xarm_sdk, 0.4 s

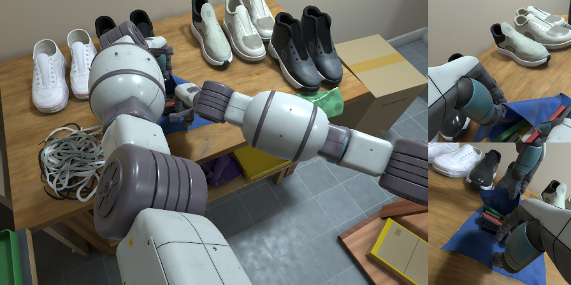R 867 47 783, 14 12 -98, 98 -13 13, 25, tips 22 36 153, 30 81 154, 6 81 154. L 1001 46 852, -2 -19 -98, -90 44 -6, 0, tips 21 -46 152, 29 -62 154, 7 -61 152. Base. Camera 310 220 1495, 50 -25 -83, -43 -90 1
right.set_servo_cartesian([867.0, 46.6, 783.1, 172.5, -7.8, 83.7])
right.set_gripper_position(178)
right.move_thumb(21.6, 35.6, 153.0)
right.move_index(29.8, 80.9, 154.2)
right.move_middle(5.9, 81.0, 154.2)
left.set_servo_cartesian([1000.8, 45.5, 851.5, -176.3, -10.2, -116.8])
left.set_gripper_position(0)
left.move_thumb(20.6, -46.5, 152.0)
left.move_index(29.2, -61.9, 153.8)
left.move_middle(6.6, -61.3, 152.3)
base.move(0.0, 0.0, 0.0)

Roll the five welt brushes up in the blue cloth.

right.set_servo_cartesian([868.2, 45.8, 779.8, 174.0, -7.6, 83.5])
right.set_gripper_position(453)
right.move_thumb(21.5, 10.8, 152.5)
right.move_index(29.9, 96.4, 154.2)
right.move_middle(5.9, 98.7, 154.1)
left.set_servo_cartesian([1001.3, 45.6, 851.2, -176.3, -10.2, -116.8])
left.move_thumb(22.6, -57.0, 148.6)
left.move_index(28.9, -54.8, 150.8)
left.move_middle(6.1, -60.4, 152.0)
